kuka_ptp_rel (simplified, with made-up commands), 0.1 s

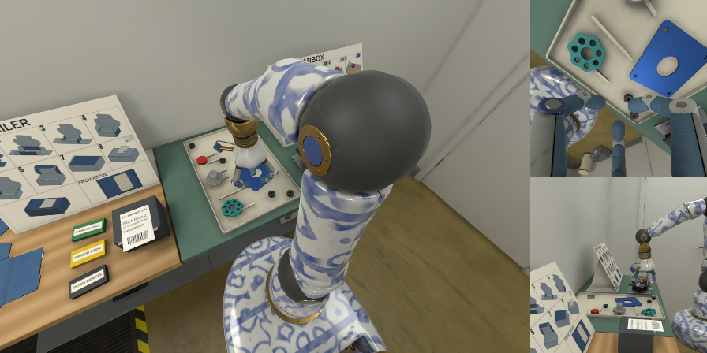R joints -64 -2 -64 123 -6 65 76, 352 -23 102, -12 -6 -99, 29 -96 2, 34, tips 0 -29 135, 20 11 132, -20 12 132. Torso joints 446. Base. Camera 6 117 612, 54 -27 -80, -45 -89 0

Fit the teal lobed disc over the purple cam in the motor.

PTP_REL {A1 -0.28, A2 1.57, A3 0.82, A4 0.47, A5 2.44, A6 -0.65, A7 3.72}
GRIP(35.6)
SET_thumb({thumb_x 0.0, thumb_y 4.0, thumb_z -1.3})
